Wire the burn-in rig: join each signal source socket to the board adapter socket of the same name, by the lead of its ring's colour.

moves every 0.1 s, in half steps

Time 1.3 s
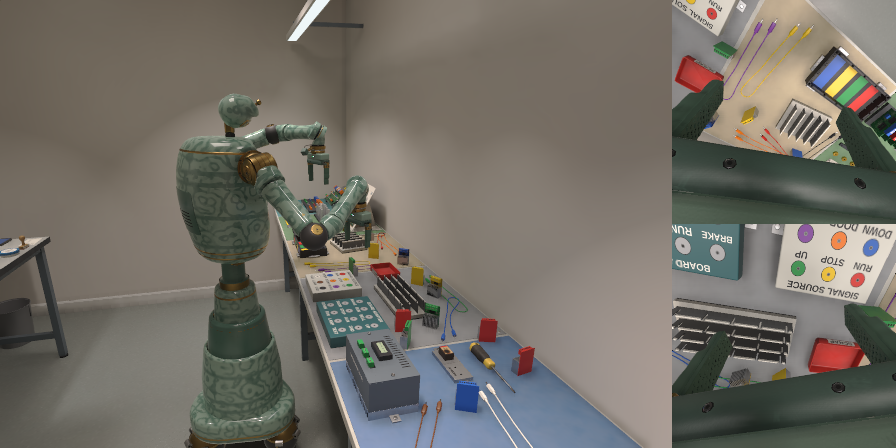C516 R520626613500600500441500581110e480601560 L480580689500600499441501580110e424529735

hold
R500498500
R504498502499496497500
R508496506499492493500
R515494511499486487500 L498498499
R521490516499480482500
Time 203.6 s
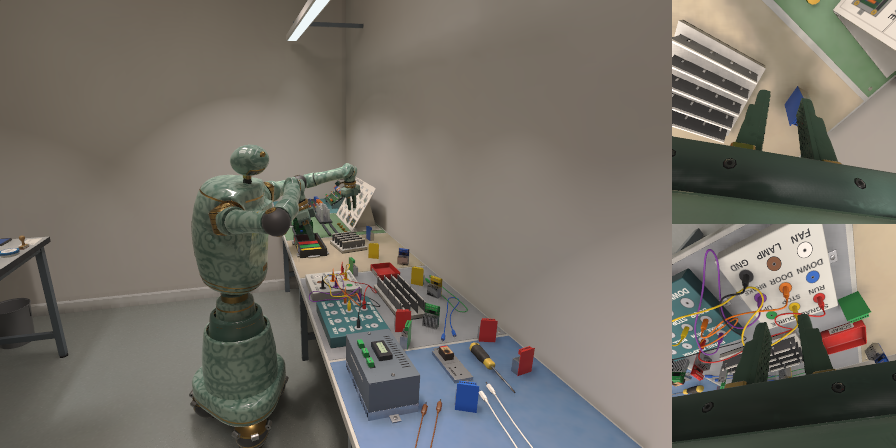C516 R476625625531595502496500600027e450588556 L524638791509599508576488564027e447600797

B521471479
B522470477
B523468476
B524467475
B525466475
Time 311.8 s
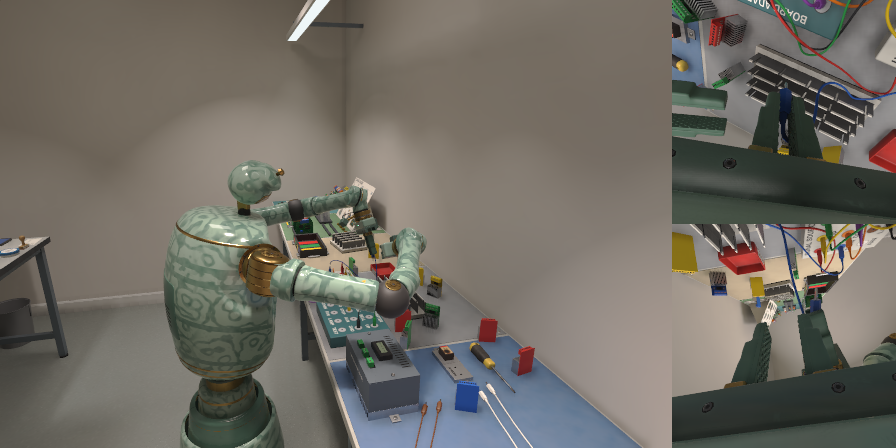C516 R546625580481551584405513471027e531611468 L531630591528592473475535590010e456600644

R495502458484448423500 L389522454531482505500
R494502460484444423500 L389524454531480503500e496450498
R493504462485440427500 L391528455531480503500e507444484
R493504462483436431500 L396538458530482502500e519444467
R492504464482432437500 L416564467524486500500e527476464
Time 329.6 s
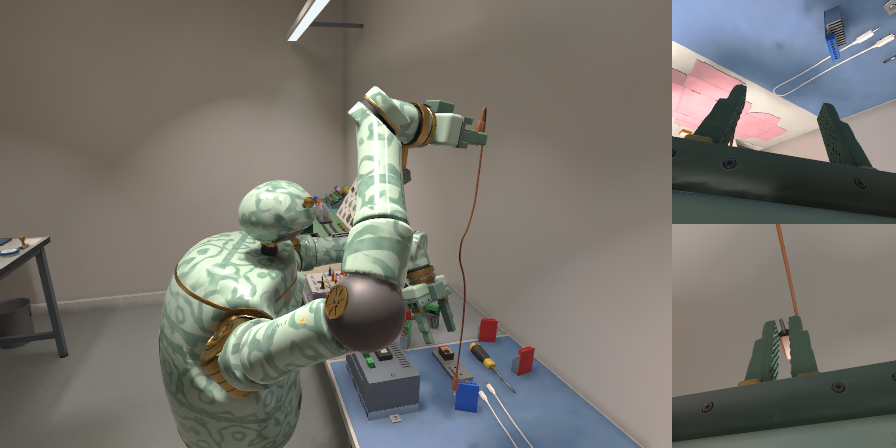C516 R562513427587517547452500588011e507556353 L559627450529588463578500562070e535603539

hold
hold
hold
hold
hold
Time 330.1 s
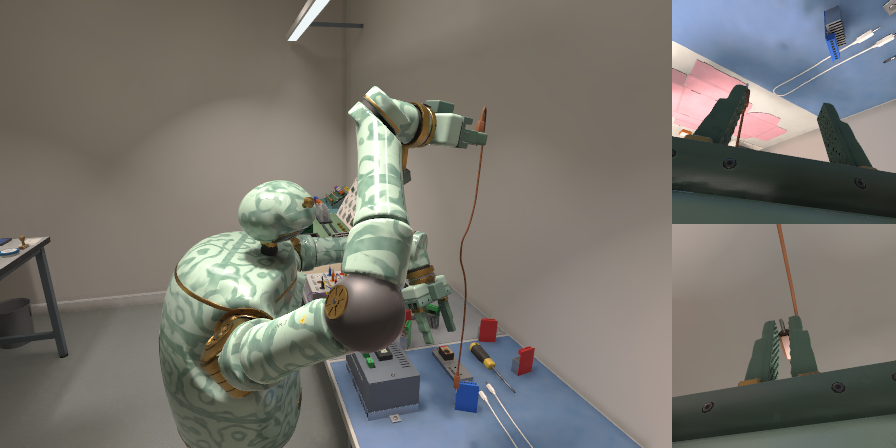C516 R562513427587517547452500588011e507556353 L559627450529588463578500562070e535603539

hold
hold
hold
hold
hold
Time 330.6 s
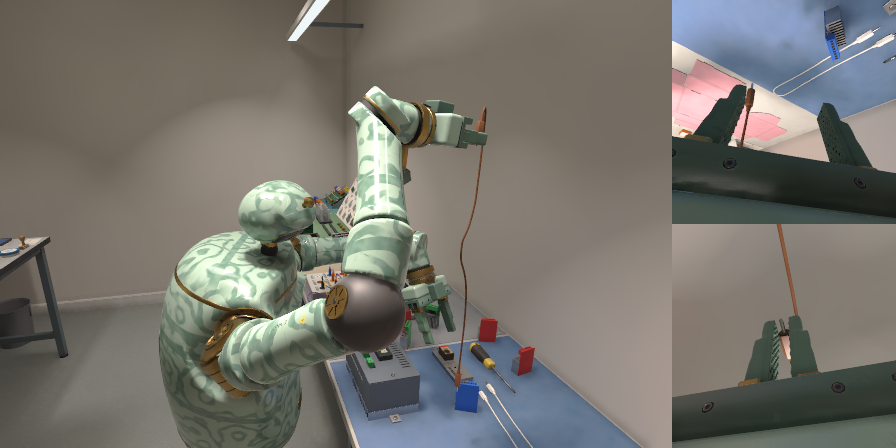C516 R562513427587517547452500588011e507556353 L559627450529588463578500562070e535603539

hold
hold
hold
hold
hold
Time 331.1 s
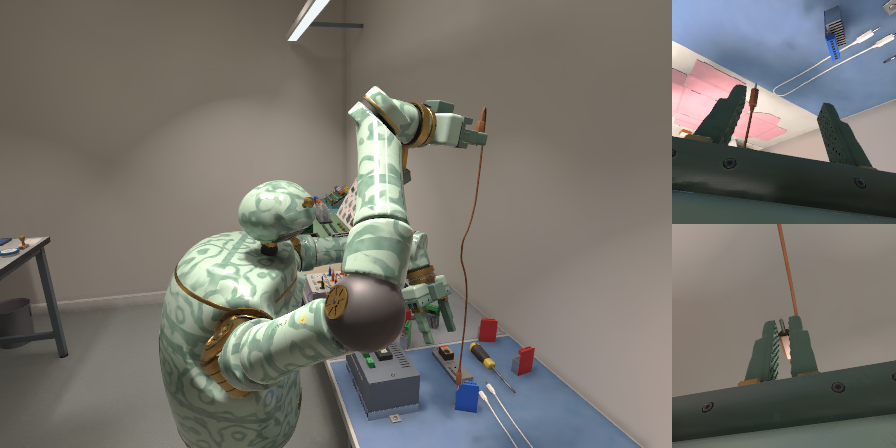C516 R562513427587517547452500588011e507556353 L559627450529588463578500562070e535603539

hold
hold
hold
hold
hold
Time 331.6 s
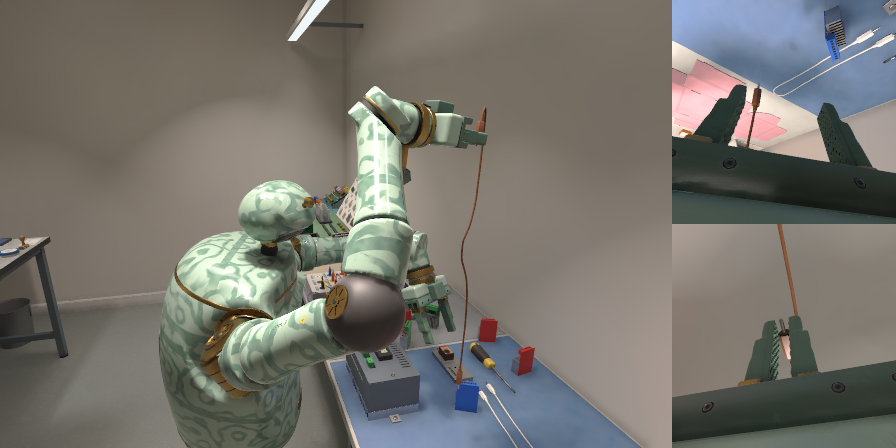C516 R562513427587517547452500588011e507556353 L559627450529588463578500562070e535603539

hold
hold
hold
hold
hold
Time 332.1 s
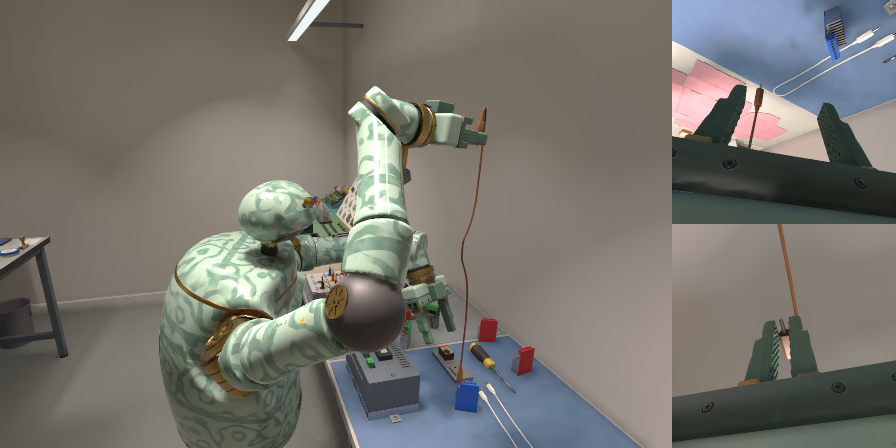C516 R562513427587517547452500588011e507556353 L559627450529588463578500562070e535603539

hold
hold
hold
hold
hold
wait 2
